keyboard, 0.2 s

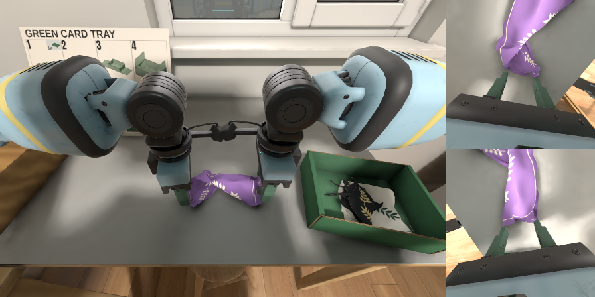R 91 325 207, 0 100 -1, 4 1 100, 54. L -86 332 200, 0 100 -3, 16 -3 -99, 53. Base. Head 0 46. Camera 1146, 0 72 70, 100 0 0

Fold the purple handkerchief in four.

R> w8 q1 x6 L> f3
